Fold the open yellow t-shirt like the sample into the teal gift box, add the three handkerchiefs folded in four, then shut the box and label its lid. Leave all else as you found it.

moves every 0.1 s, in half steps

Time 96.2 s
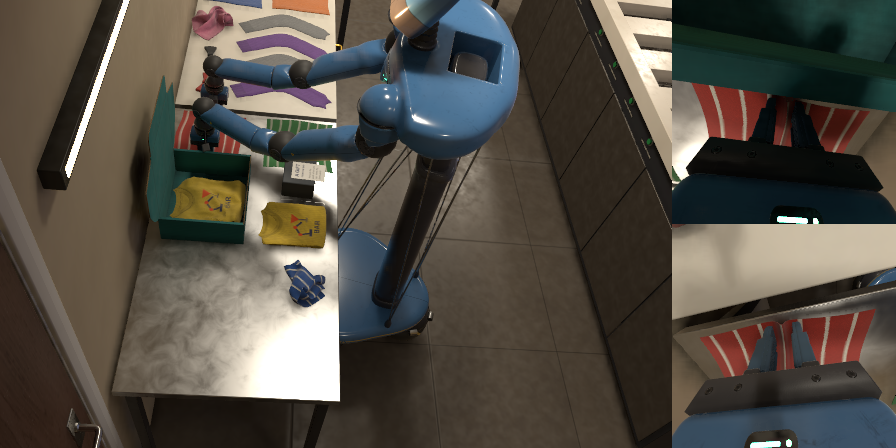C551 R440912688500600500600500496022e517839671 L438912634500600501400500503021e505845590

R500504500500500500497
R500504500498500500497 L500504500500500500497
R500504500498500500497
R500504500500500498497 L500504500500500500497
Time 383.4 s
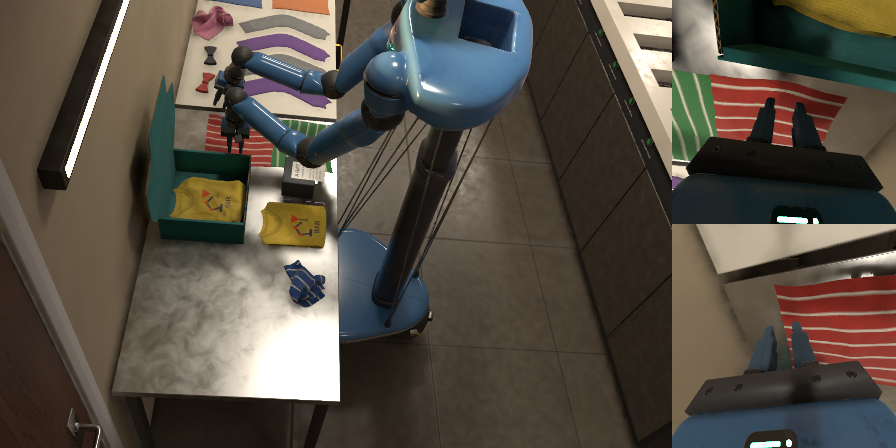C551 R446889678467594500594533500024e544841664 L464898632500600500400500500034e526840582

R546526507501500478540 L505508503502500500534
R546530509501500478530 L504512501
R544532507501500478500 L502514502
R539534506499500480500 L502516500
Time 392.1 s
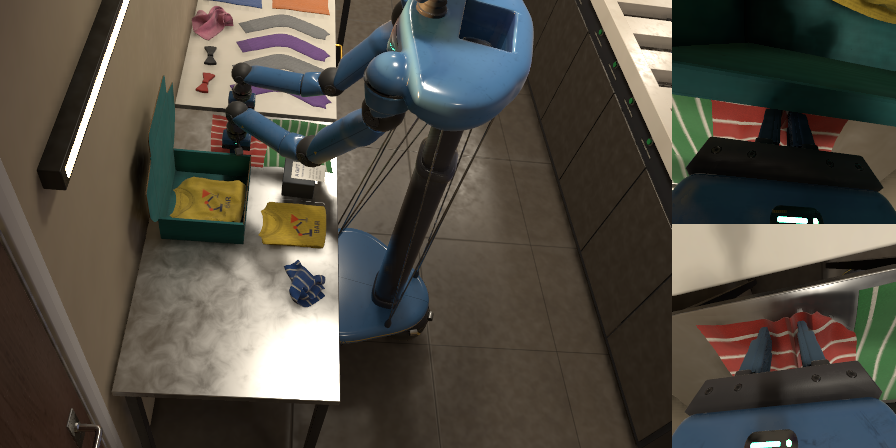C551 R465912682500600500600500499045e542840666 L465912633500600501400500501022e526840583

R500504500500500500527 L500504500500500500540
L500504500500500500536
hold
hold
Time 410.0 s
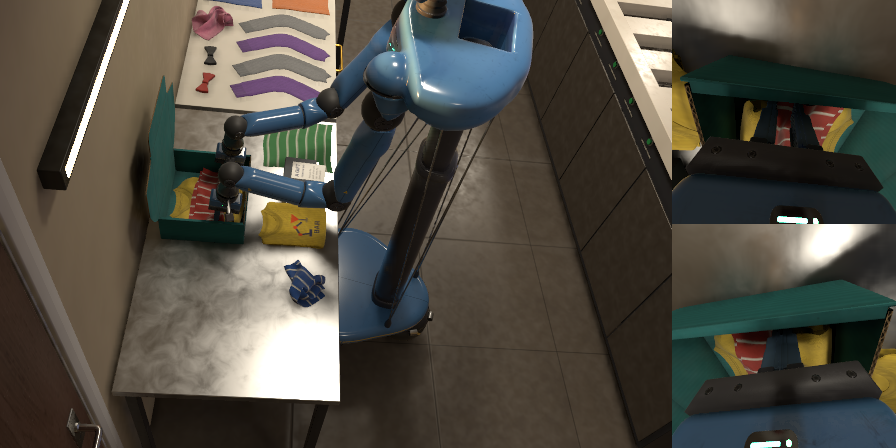C551 R458902606486599501599514500002e540836635 L459901555486599500401486500022e547853552

L502498500
hold
hold
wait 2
L502494502
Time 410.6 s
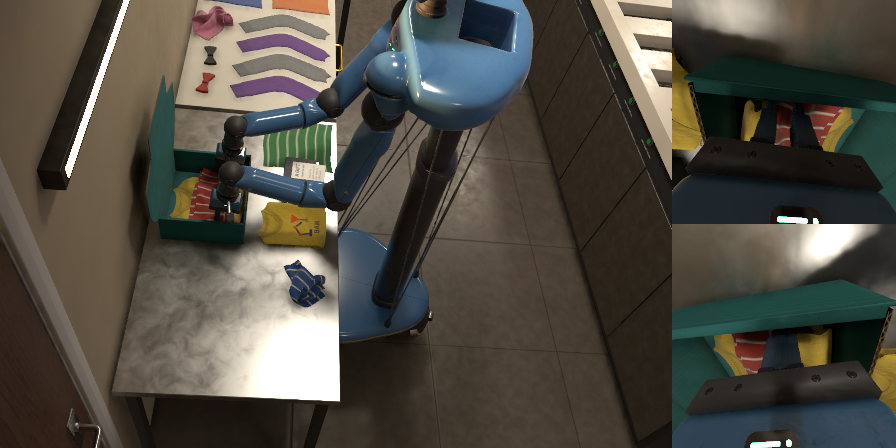C551 R458902605486599501599514500002e540836635 L460901555486599500401486500022e547853552

L502488502
L504482499
L504476499
L504476501
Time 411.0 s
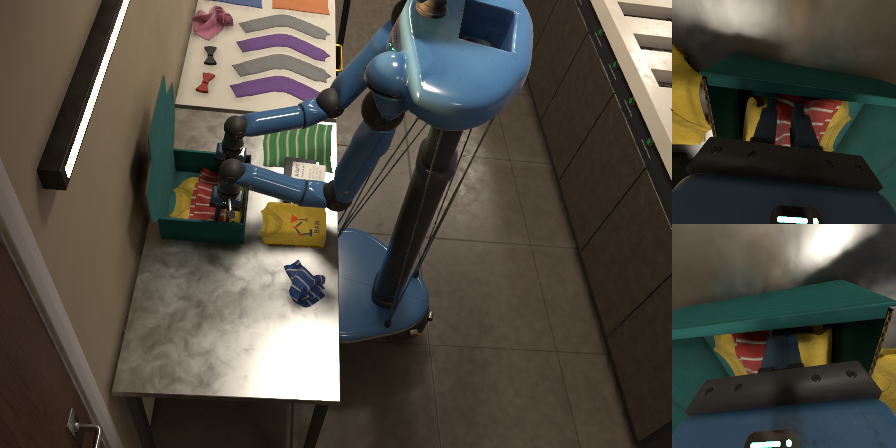C551 R458902605486599501599514500002e540836635 L460897555486599500401486500022e547853552

L504476501
L502480502
L502486502
hold
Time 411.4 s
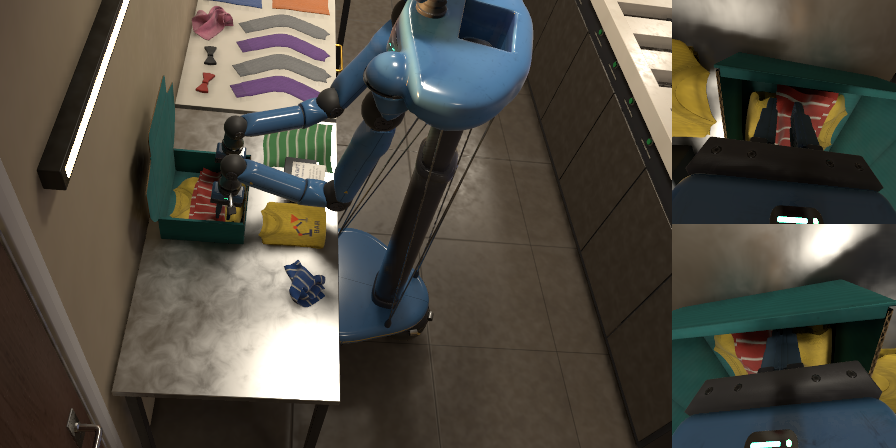C551 R458902605486599501599514500002e540836635 L461893556486599500401486500022e547853552

hold
L500500500
hold
R502498500 L500498500
R502490500e502492500 L500490500e500490500
R500476500e500476500 L500474500e500476500
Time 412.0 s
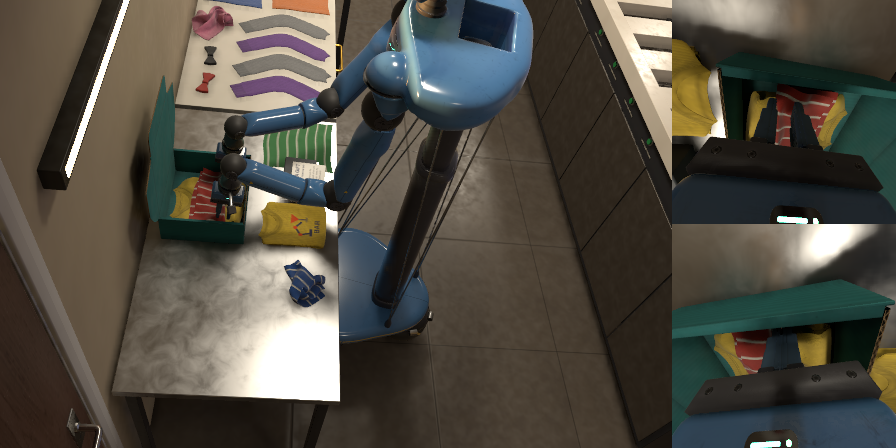C551 R459901605486599501599514500002e540836635 L461892556487599500401487500022e547852552

R500460500e500464500 L500460500e500464500
R500450500e500460502 L502450500e498460500
R502452500e500460500 L502452500e500460500
R500458500e500460500 L500458500e500460500
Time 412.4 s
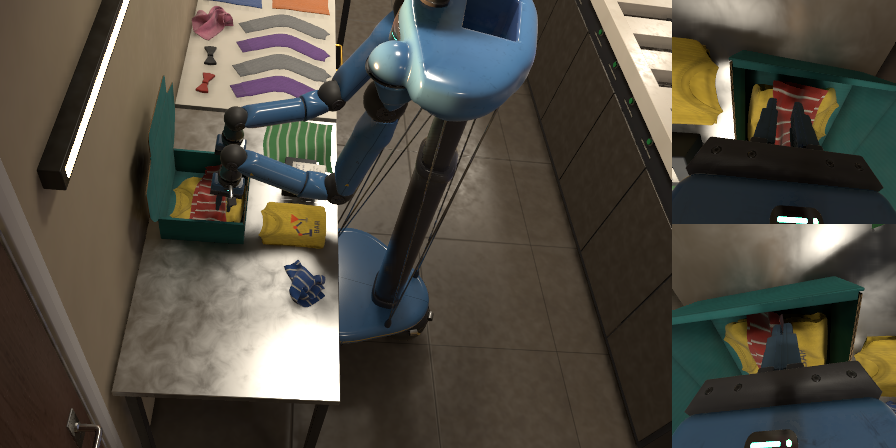C551 R458891605486599501599514500002e540828635 L461882556486599500401486500022e546844552

R500460500e500460500 L500460500e500460500
R500460500e500460500 L500460500e500460500
R500466500e500460500 L500466500e502460500
R500478500e500464500 L500478500e504466499
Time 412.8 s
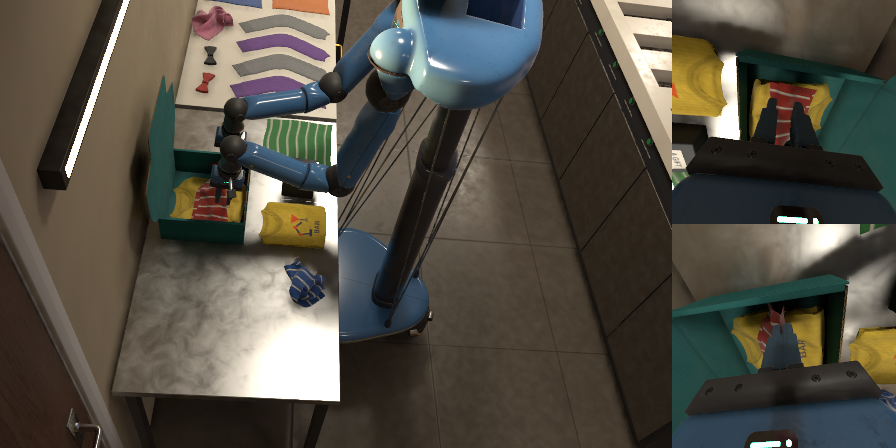C551 R458883605486599501599514500002e540819635 L461874556486599500401486500022e546835552

hold
hold
hold
R500498500
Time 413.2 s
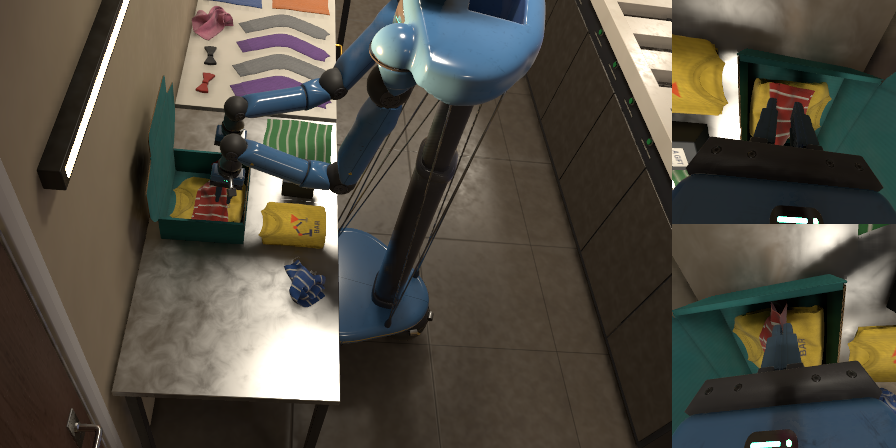C551 R458882605486599501599514500002e540816635 L461873556486599500401486500022e547833552

hold
hold
R502496500505496503500 L500496498500494500500
R502492498509492509500 L497490494502486502500
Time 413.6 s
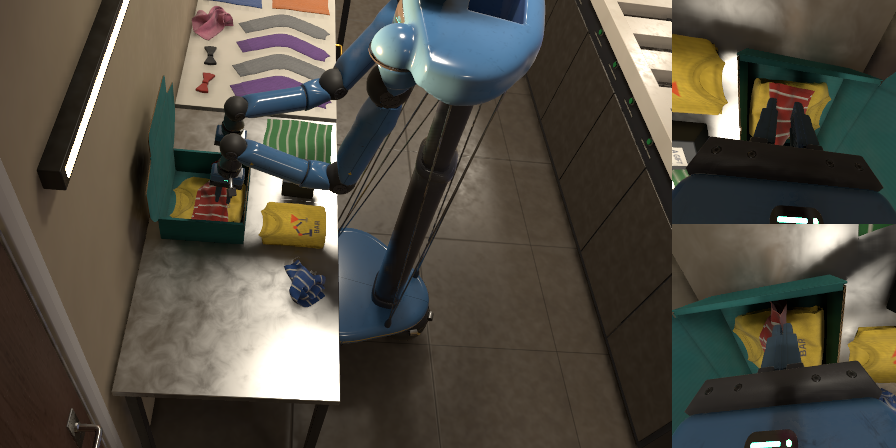C551 R458882605485599502599515501002e541817635 L461873555487599500401487499022e546833552

R499488494514486514500 L495484491504480501500
R499486492519482517500 L493482491504476501500
R499486492523482519500 L489480494504474501500
R499488494523480519500 L489480494504474501500
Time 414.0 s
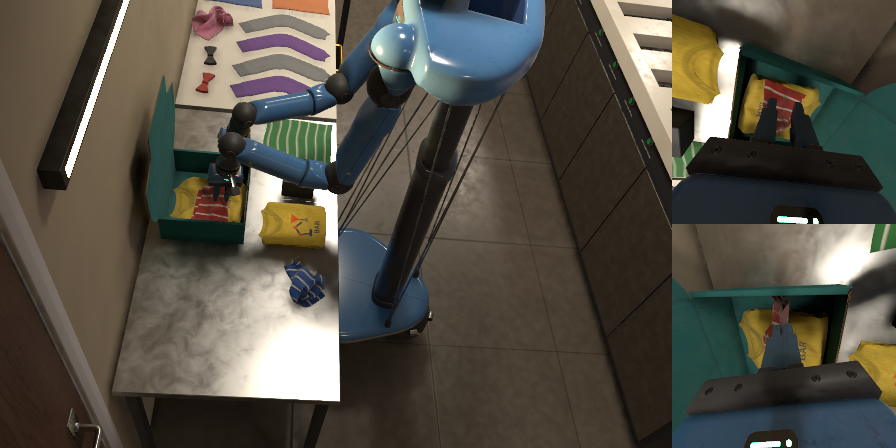C551 R458879604473595513595525516002e545819633 L459869554485599501403486481022e545832552

R499486494521480519500 L489480496504474501500
R499486494521480519500 L491480497506472499500
R499490492521480519500 L490480500506472499500
R497490492521482519500 L490480500504474501500
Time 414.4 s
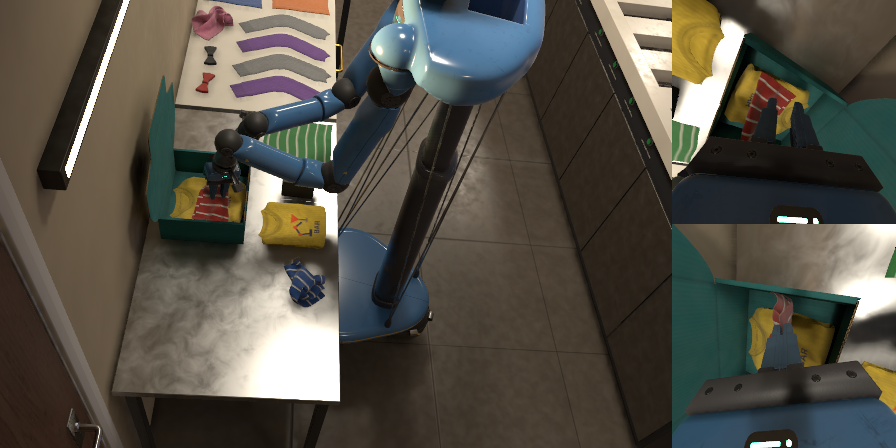C551 R458877602457588522587534535002e551822631 L457865553485599502409487461022e541832551

R499490494523482519500 L490482500504474501500
R499490492521480519500 L488482502504474501500
R499492492521480519500 L486480504504474501500
R497492492521480519500 L487478508504474501500
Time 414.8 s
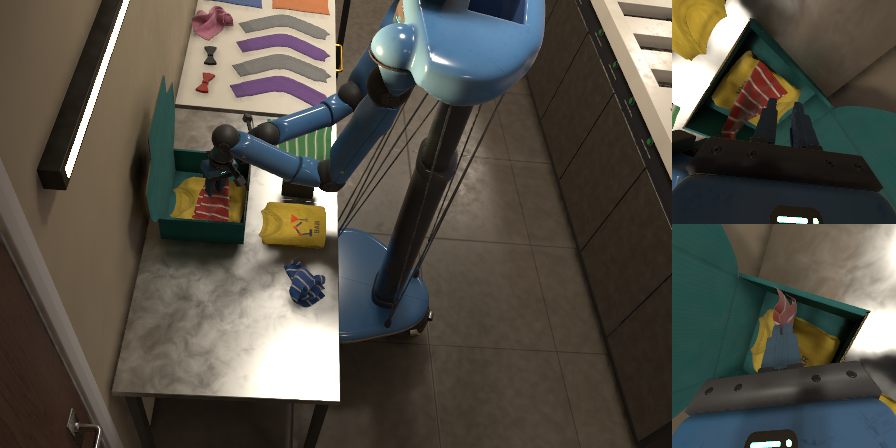C551 R457875601441576528575538553002e556824631 L454861553484599501419487443022e538831552

R497492492521480519500 L488478512504474501500
R499492492521480519500 L486480514504472501500
R499492492521480519500 L486480514506472501500
R499494492521482519500 L486482516506474501500
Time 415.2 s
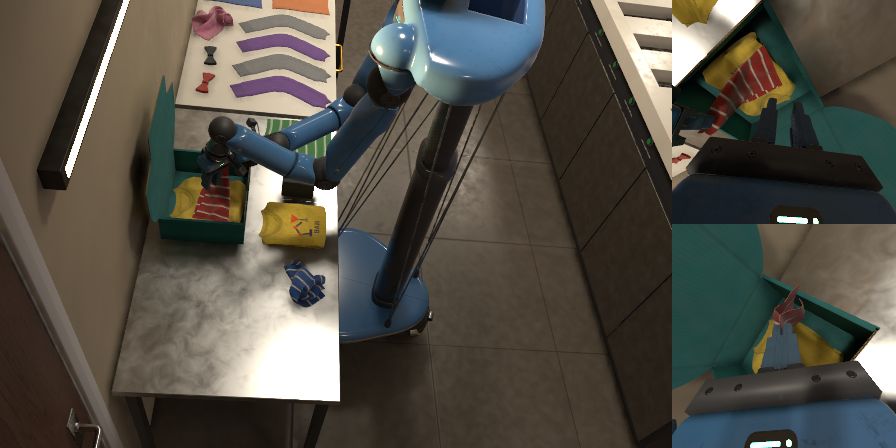C551 R457873599427562529560538570002e561826632 L451856556482598502433489427022e535830552

R499494492521482519500 L487482518504474501500
R499492492523480519500 L487484518504474501500
R497494494523480519500 L489486518504474499500
R497494494521480519500 L491488518504474499500
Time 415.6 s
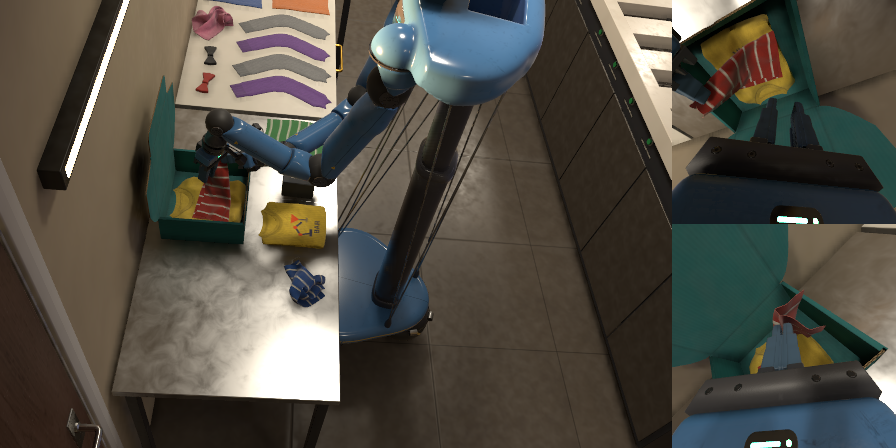C551 R456872597415546527544532584002e565828633 L448853560482598501449492414022e531828554

R499494494521480519500 L491490518506474501500
R499494492521480519500 L491490520506474501500
R499494492521480521500 L491490520504472501500
R499496492521480519500 L491492522504472501500
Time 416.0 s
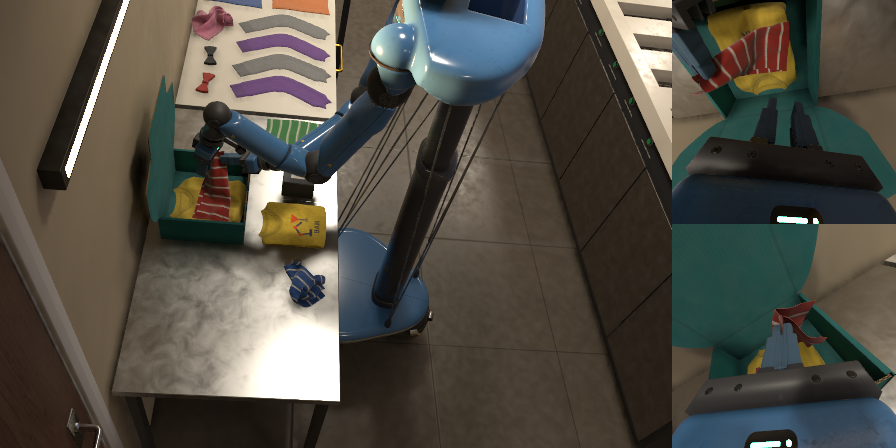C551 R456871596406528520526523594002e568829635 L446851564481598501468495405022e529827555

R499496492521480519500 L492492524504474501500
R499496492521480519500 L492492524504474501500
R499498494521480519500 L492494526504474501500
R499498494521482519500 L492496526506474501500
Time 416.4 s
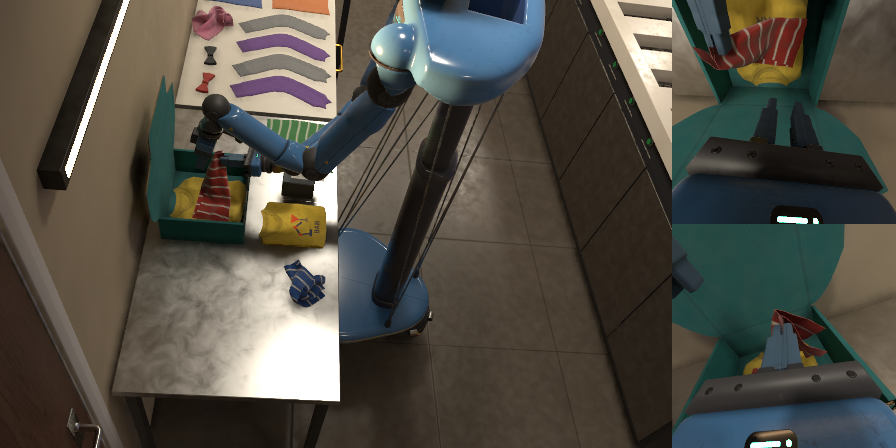C551 R455870594401512508509510599002e569830637 L444849569480598500488498401022e527826558

R501500494517486516500 L493496521504480501500
R501500496512488510500 L496496515502486502500
R500498498 L499498506502492500500
R500498500502498502500
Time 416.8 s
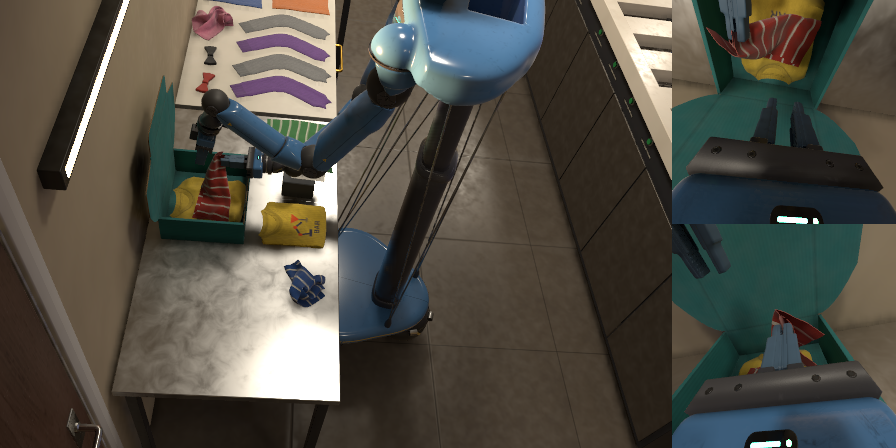C551 R456870593400504500500501600002e569830638 L443849573479598500500500400022e526826559

hold
hold
hold
hold
